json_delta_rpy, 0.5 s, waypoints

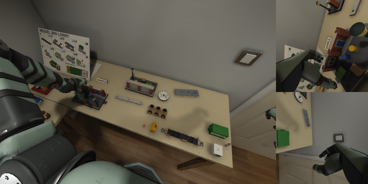R 475 -396 1112, 21 -42 -88, 90 43 1, 15, tips 13 20 105, 13 59 105, 5 36 63, -9 34 55. L 434 528 952, 1 41 -91, -100 1 0, 72, tips 13 4 105, 19 -82 106, 5 -81 105, -8 -34 55. Base. Head 21 55. Camera 121 28 1568, 54 20 -82, 35 -94 0

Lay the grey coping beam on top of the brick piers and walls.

{"right": {"position": {"x": 0.5, "y": -1.1, "z": -0.6}, "rotation": {"roll": 0.1, "pitch": 0.0, "yaw": 0.0}, "thumb": {"thumb_x": 0.0, "thumb_y": -0.8, "thumb_z": 0.0}, "index": {"index_x": -0.1, "index_y": -0.9, "index_z": 0.0}, "middle": {"middle_x": -0.5, "middle_y": -0.2, "middle_z": -0.7}, "ring": {"ring_x": 0.0, "ring_y": 0.0, "ring_z": 0.1}}, "left": {"position": {"x": 45.8, "y": -111.7, "z": 10.8}, "rotation": {"roll": -15.4, "pitch": 0.5, "yaw": 2.2}, "grip": 0.56, "thumb": {"thumb_x": 0.0, "thumb_y": -15.3, "thumb_z": -0.1}, "index": {"index_x": 1.0, "index_y": 12.3, "index_z": -0.1}, "middle": {"middle_x": 0.0, "middle_y": 14.2, "middle_z": 0.1}, "ring": {"ring_x": 0.0, "ring_y": 0.3, "ring_z": -0.2}}, "base": {"forward": 0.1, "left": 0.5, "turn_left": 0.0}}
